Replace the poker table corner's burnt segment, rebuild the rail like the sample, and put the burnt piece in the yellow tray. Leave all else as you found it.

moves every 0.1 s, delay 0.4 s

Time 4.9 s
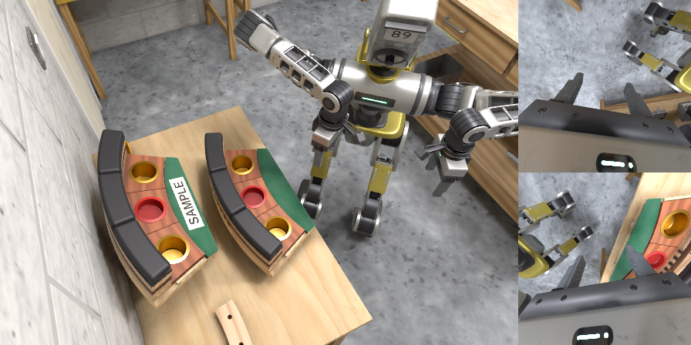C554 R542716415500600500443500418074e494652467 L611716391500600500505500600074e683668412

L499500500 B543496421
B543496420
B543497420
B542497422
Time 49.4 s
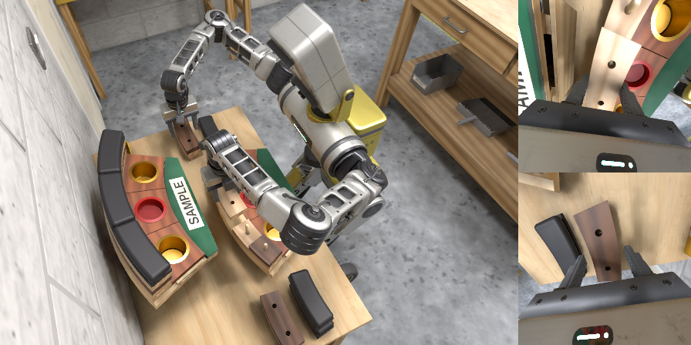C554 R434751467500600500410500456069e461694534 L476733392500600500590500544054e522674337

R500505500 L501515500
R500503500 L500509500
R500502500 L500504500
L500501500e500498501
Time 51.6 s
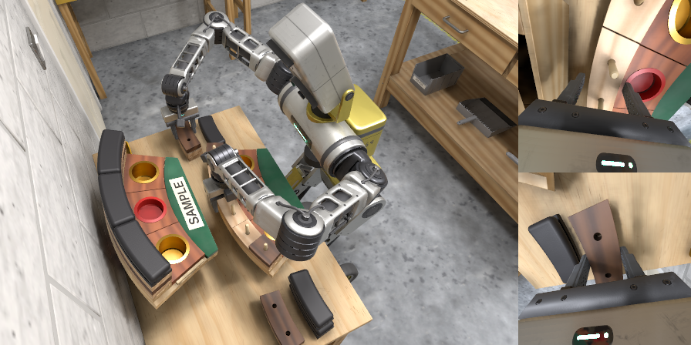C554 R434753467500600500410500456054e461695534 L476744392500600500590500544069e520679336

R514472476500502500500 L521481456e539502478
R517477473500502499500 L522487453e541507478
R518481470500502499500 L522492453e540511480
R519486468500503500500 L522496452e539515482
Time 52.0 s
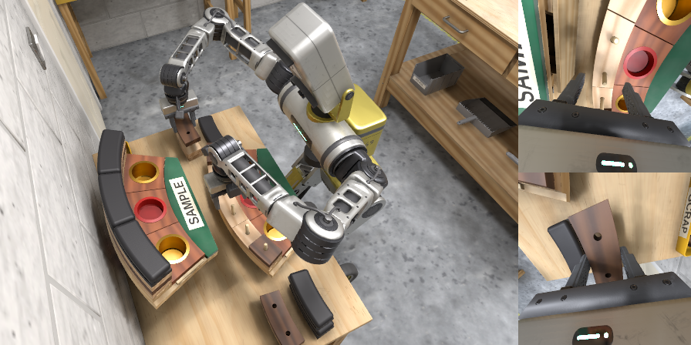C554 R436741464500600500410500456054e460689532 L480729384500600500590500544069e529674331

R519488468500503500500e495480473 L522498452e538517485
R520490467500502500500e495481471 L522501452e538518488
R520492466500502500500e495483469 L522504453e536519490
R520495466500503500500e496485469 L522508453e534520492
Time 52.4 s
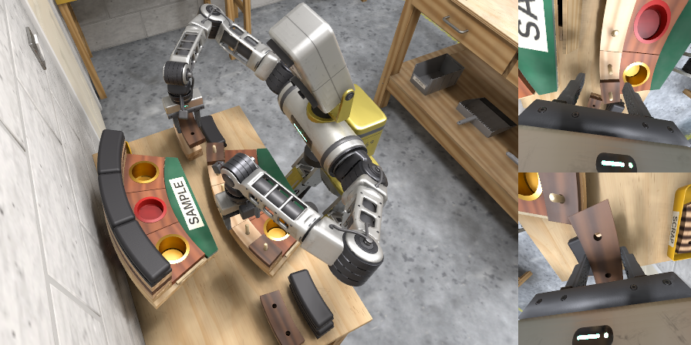C554 R443730452500600500409500459054e457682523 L489722364500600500590500544069e547677321

R520496466499503500500e498487468 L522513454
R520497466499502500500e499488467 L521519456
R521498466500502500500 L519525459
R520499466500503500500 L516533465
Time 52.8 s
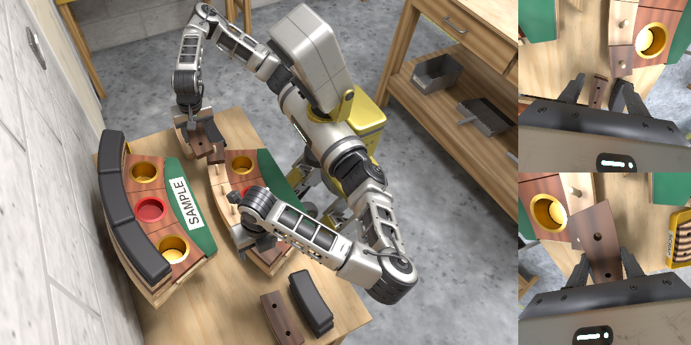C554 R452726438500600500407500462054e455674510 L499722343500600500590500544069e564685316

R519501468 L513540472
R516504473499502500500 L509543481
R513507479 L505541488
R508508487500501500500 L502531495
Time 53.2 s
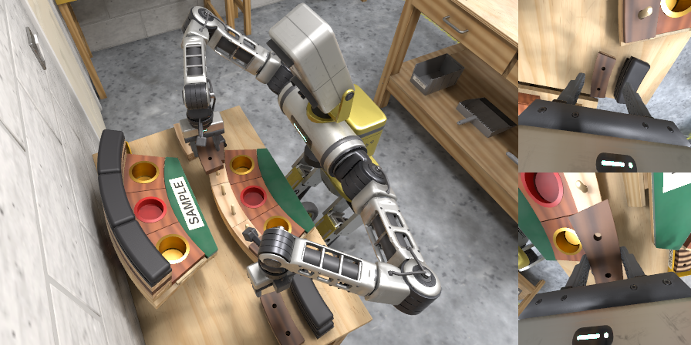C554 R462725421500600500406500467054e454667491 L509732322500600500590500544069e580697314

R503508494 L501519499
R500506499 L500509500
R500503501 L500504500
R500501500 L500502500
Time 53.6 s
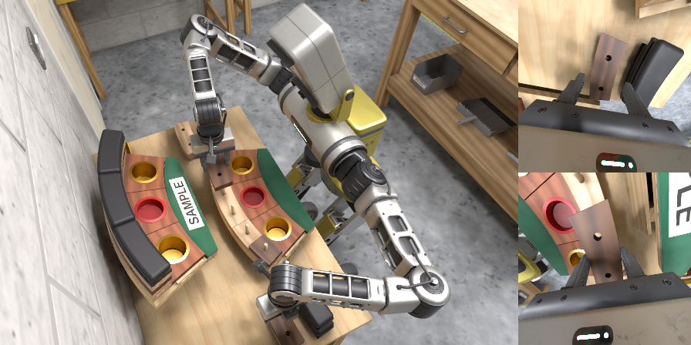C554 R468727411500600500405500469054e455666482 L513748315500600500590500544069e584702315

hold
hold
hold
R500502501 L500500500
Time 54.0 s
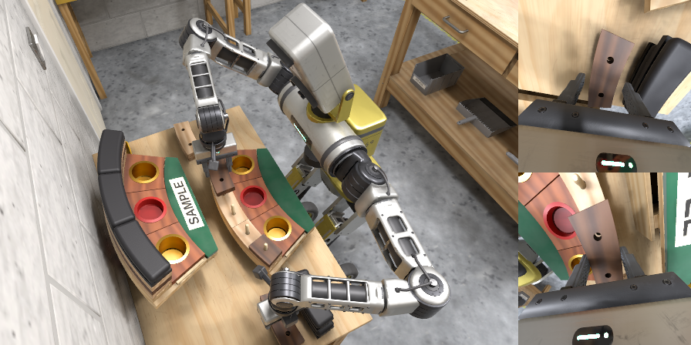C554 R469729410500600500405500469054e455667480 L513754315500600500590500544069e585703315

R500505501 L500502499
R500510501e499501500 L500505499
R500514500e499502499 L500507500
R500517500 L500507500
R500518500 L501508500
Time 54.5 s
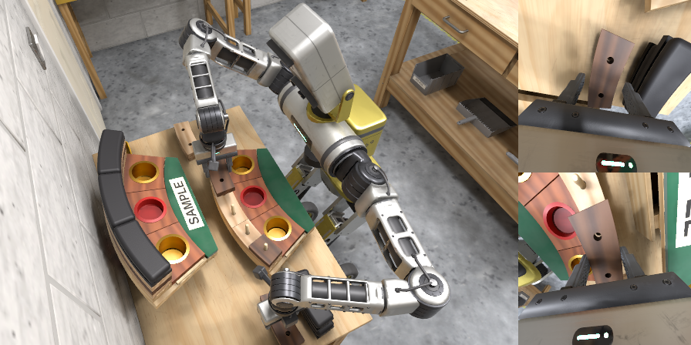C554 R469730410500600500405500469054e455667480 L513754315500600500590500544069e585704315

R500517500 L501508500
R500516500 L500507500
R500511501 L499505500
R500507502 L500503500
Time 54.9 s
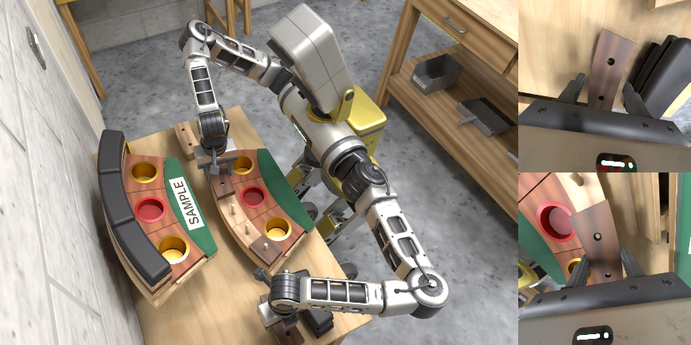C554 R469735410500600500405500469054e454669479 L513757314500600500590500544069e585704315

R500503502
hold
hold
R500500501500500500515 L500500500500500500460
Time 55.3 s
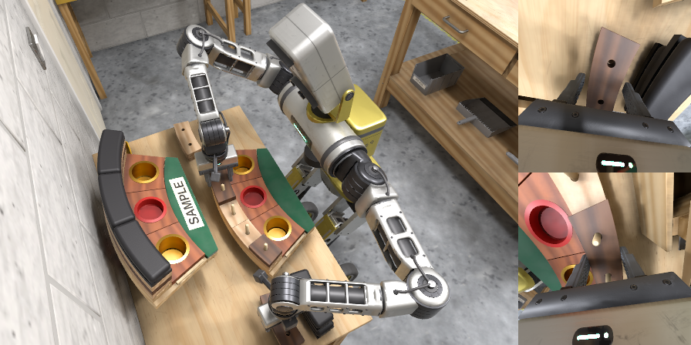C554 R469742410500600500405500469054e452671478 L513760314500600500590500544069e585705315

L500500500500500500460
L500500500500500500460
L500500500500500500490
R500496500 L500498500500500500490
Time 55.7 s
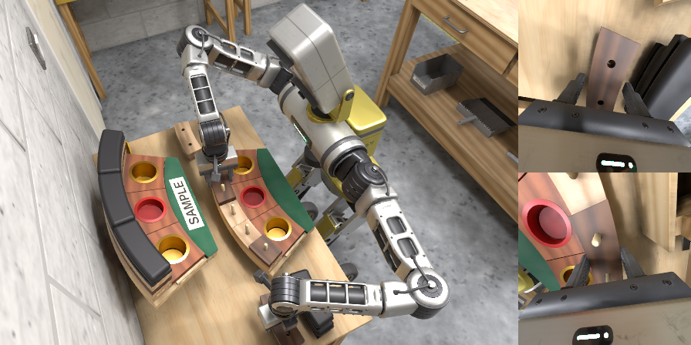C554 R469743410500600500405500469054e452672479 L513760314500600500590500544069e585705315

R500489500 L500494500500500500490
R498478502 L499483501
R496467507500499500500 L499470502
R490464516500498500500 L497460506
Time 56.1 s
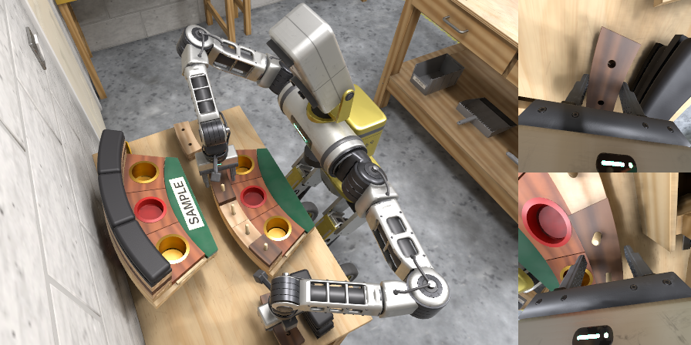C554 R469743411500600500405500469069e452672479 L513760314500600500590500544054e585705315

R483470528500498500500e504493534 L495454511500499500500e490485499
R477480538500498500500e503500542 L491454518
R475490543500497500500e501508545 L488457526500498499500
R473498544501497499500e501513544 L485465533500498499500
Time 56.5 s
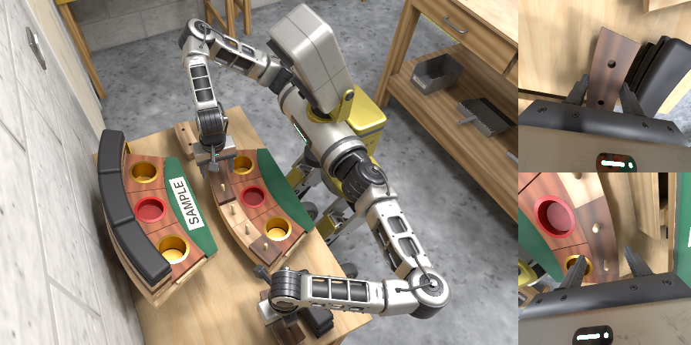C554 R467732413500600500405500468069e453669482 L513751315500600500590500544054e585704315

R473502544501497500500e503516542 L482474539500497500500
R473505544500496500500e505519541 L481483544
R474509543500497500500e507520539 L480489547501497500500
R474514542501497500500e508521536 L479494548501497500500
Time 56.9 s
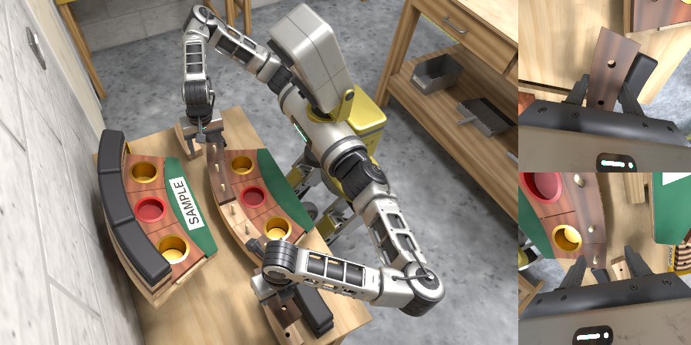C554 R457724429500600499406500465069e454669499 L508732324500600500589500546054e579696314

R475519541501497501500e509523533 L479499547500497500500
R478526537500497500500e509524529 L479501547500497500500
R481533532500498500500 L479502548501497501500
R485538525 L479503546501497501500
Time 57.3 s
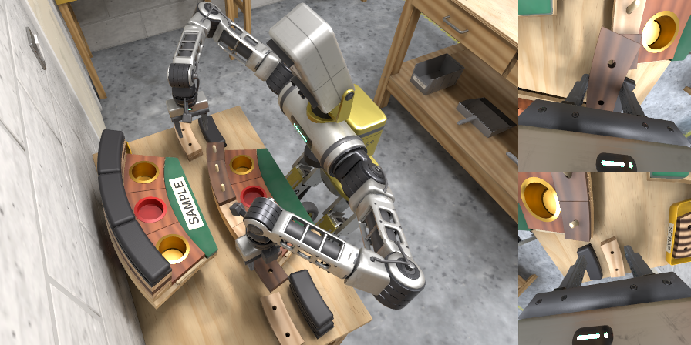C554 R446727448500600499408500461069e456677517 L500725343500600500587500550054e566687315

R490540516501499501500 L481505542501497500500e465486518
R495535509 L485506533
R498524504500499500500 L491507520500499501500
R499513501 L496507509
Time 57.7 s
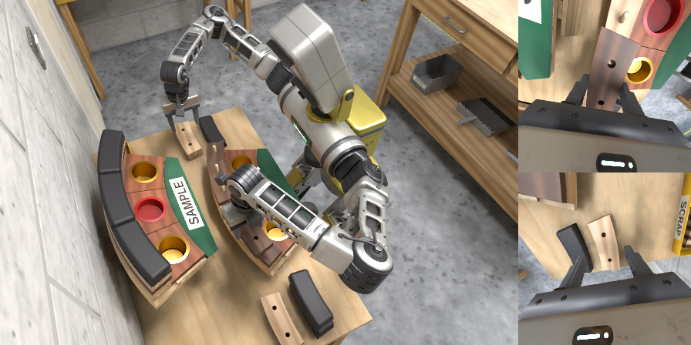C554 R436740463500600499410500457069e460687530 L491725364500600500585500553054e550679320

R500506499 L498505503
L499502500
hold
R500500500
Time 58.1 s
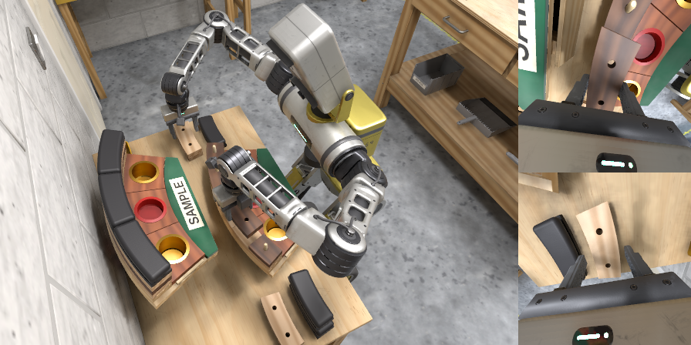C554 R434753467500600500410500456069e461694534 L485728376500600500583500556054e537675326

hold
L500500500
L501501500
R500502501500501500500 L502504499
R500504501 L501508499
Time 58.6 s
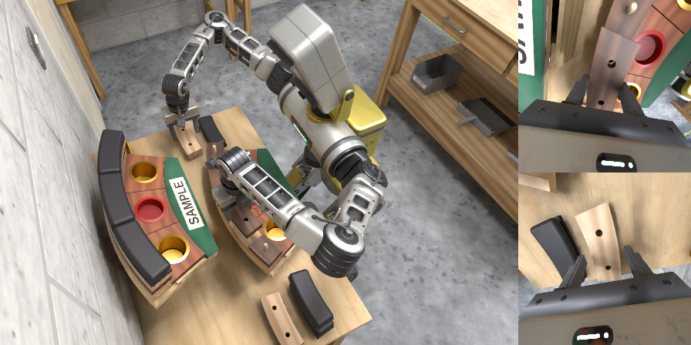C554 R434754467500600500410500456069e461694534 L485729376500600500583500556054e537676326

R500506500 L500512499
R500507500 L500515499
R500508500 L501517500
R500508500 L500517500
R500508500 L500516500
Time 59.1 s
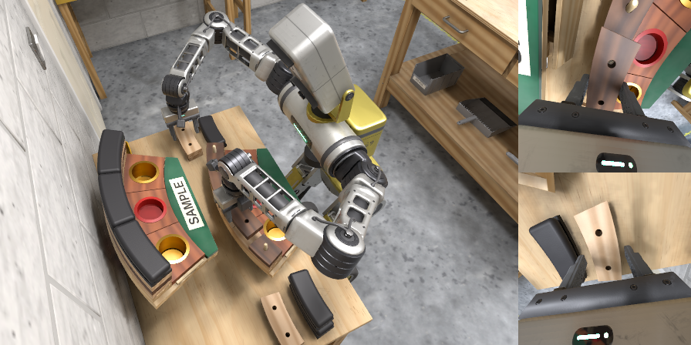C554 R434755467500600500410500457069e461695534 L485731376500600500583500555054e537677325

R500506500 L500514500
R500504500 L500509500
R500502500 L500505500
hold
